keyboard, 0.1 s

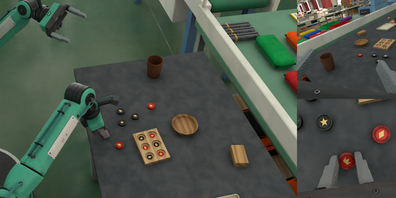R -89 938 739, 32 94 13, 34 1 -94, 28. L -223 746 1068, 90 7 -43, -42 38 -82, 110. Camera 958, 5 72 69, 100 -7 0

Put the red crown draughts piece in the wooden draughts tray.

R> d1 r4 x28
